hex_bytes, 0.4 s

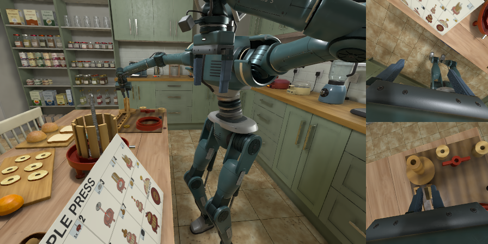R -440 312 1371, -2 89 46, 100 0 5, 22. L 71 71 472, 0 100 0, -44 0 90, 110. Base. Camera 490, 1 35 93, 100 -2 0

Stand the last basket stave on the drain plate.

78E8048DF800800800CDC800800800800800800000800800800
